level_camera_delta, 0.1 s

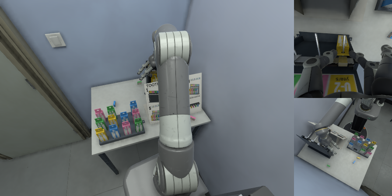R 58 593 755, -7 99 9, -95 -4 -30, 35, tips 0 -30 176, 30 115 165, 0 29 178, -30 115 165. Base. Head -23 49. Camera 819, 0 75 66, 100 0 0

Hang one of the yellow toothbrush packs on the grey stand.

R499503505500500500485t500503499i500500500m500497500r500501499 E501500
